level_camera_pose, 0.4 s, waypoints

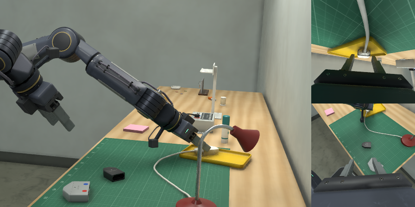R -214 254 987, 44 77 47, 72 1 -69, 56. L 155 385 1283, 72 62 33, -41 -1 91, 52. Camera 422, 1 20 98, 100 -4 0
R446564497544577547572501431056 L539596571572562533459499591052

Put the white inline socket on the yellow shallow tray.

R446563497544577547572501431056 L531581571572562533459500591052
